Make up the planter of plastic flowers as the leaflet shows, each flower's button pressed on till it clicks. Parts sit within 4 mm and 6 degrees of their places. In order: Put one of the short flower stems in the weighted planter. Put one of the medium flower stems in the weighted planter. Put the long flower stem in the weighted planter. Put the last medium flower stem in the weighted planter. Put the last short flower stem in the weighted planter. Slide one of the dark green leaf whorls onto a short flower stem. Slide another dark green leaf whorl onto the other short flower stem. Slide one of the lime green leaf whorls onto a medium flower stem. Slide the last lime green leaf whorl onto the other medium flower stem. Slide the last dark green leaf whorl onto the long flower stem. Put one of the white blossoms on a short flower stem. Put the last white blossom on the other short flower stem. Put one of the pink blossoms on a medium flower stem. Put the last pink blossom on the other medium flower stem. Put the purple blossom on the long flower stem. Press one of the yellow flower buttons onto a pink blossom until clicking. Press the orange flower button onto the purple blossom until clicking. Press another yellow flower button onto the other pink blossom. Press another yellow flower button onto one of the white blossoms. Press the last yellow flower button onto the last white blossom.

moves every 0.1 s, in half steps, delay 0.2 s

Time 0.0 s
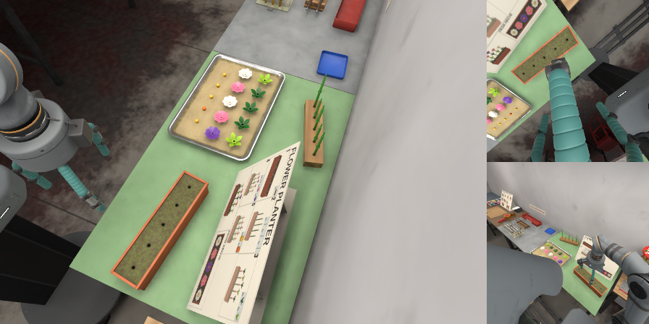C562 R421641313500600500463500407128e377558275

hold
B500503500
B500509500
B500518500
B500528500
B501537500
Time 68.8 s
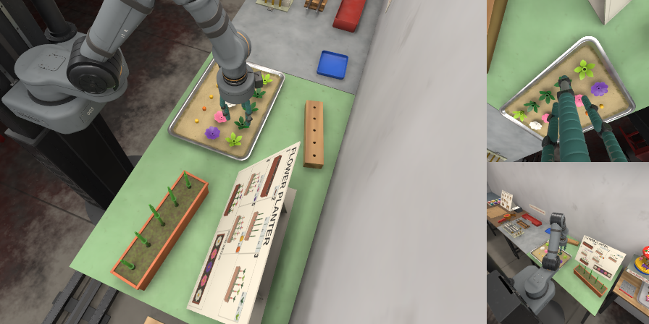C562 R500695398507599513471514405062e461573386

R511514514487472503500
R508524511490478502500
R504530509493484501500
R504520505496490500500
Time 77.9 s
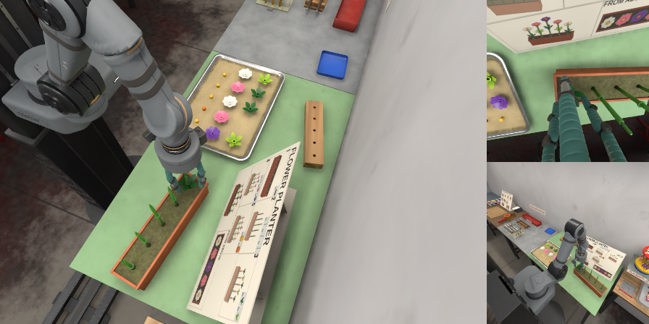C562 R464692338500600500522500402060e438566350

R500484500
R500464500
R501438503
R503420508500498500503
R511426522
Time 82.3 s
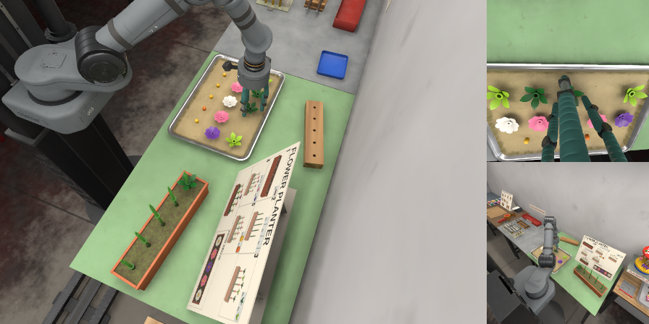C562 R510712420500600501536501407063e475591409

hold
hold
hold
hold
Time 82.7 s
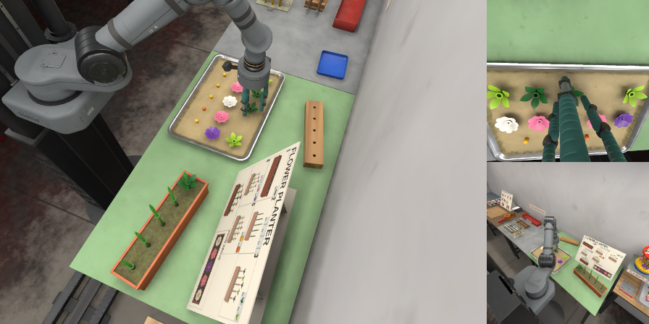C562 R510712420500600501537501407054e475591409

hold
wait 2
R500500500500502500492
hold
hold
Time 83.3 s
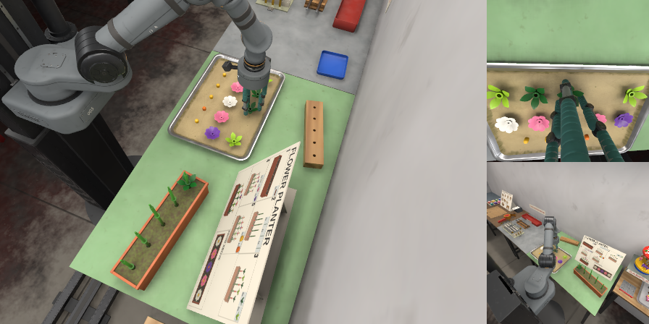C562 R510712420500600501537501407044e475591409

hold
hold
R499486497
R495472488
R481456466
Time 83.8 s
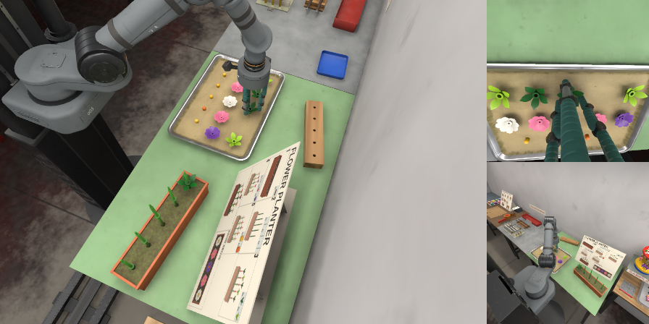C562 R510712420500600501536501407044e475591409

R471446443
R460446424499502502500
R454452414499504502500
R453454411
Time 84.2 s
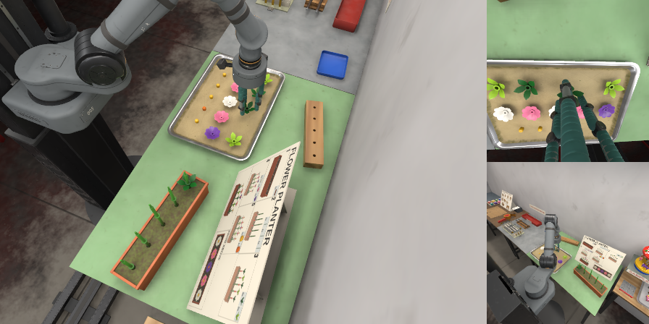C562 R504700409501600501536500407044e468580400

R453456411499502502500
R453456411498504504500
R453456411
R453456411499502502500
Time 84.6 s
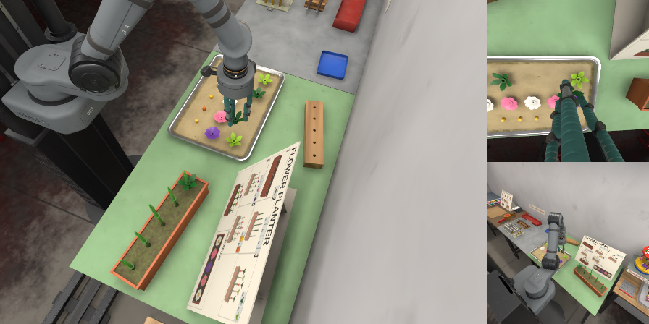C562 R494690390501600501534500406044e457570386

R453458411499502502500
R453458411499504502500
R454456409499504502500
R454456409
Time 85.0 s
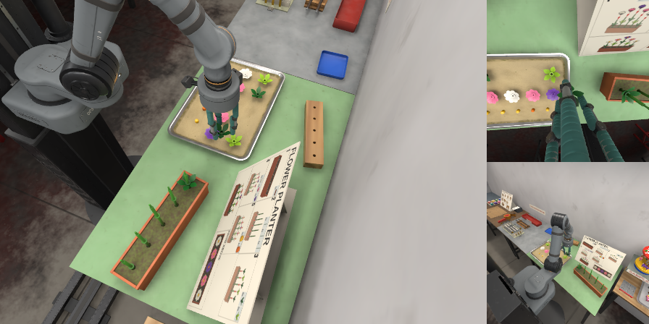C562 R485681373501600501532500405044e446565376

R453456411499502502500
R453456411499504502500
R453456411499504502500
R453458411
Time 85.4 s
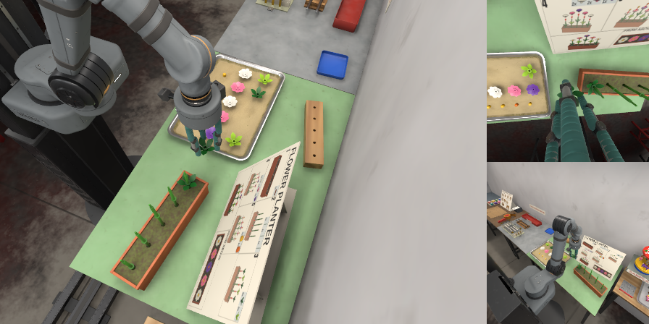C562 R475672353501600501530500405044e432560366

R454458409499502502500
R454458409499504502500
R454460409499504502500
R455464408
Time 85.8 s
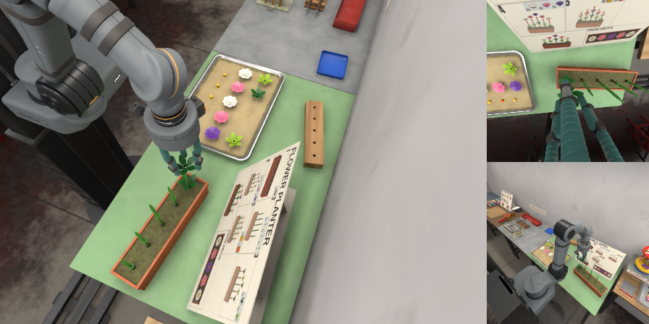C562 R463661332501600501528500404044e418558356

R453470407499504502500
R452482406
R451494403
R451506403498504499500
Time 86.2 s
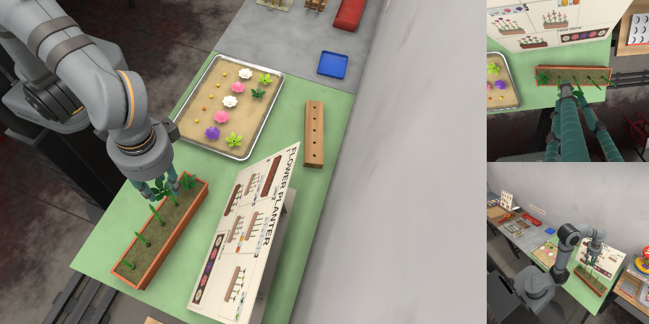C562 R453654311500600501526501403044e412559348

R450516405
R452526408497504501500
R455536412
R467546432
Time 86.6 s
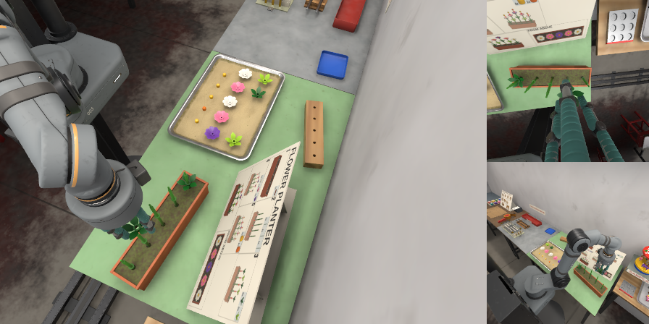C562 R442657291500600501523501403044e410562335

R478548455498502499500
R489538478
R498524495
R500512500
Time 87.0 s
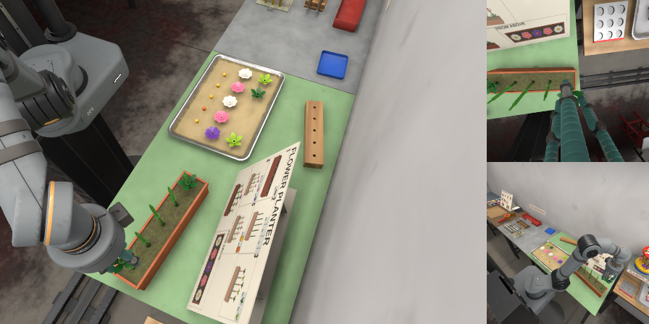C562 R436666280500600501522501403044e410566326

R502506501
hold
hold
hold
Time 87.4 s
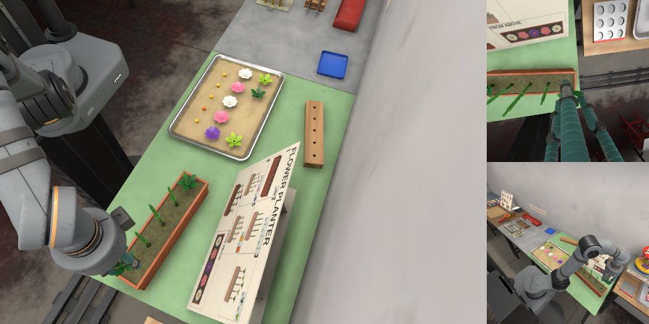C562 R436669280500600500522500402044e411566324

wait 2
R490504506
R483508511
R480516512
R484524510
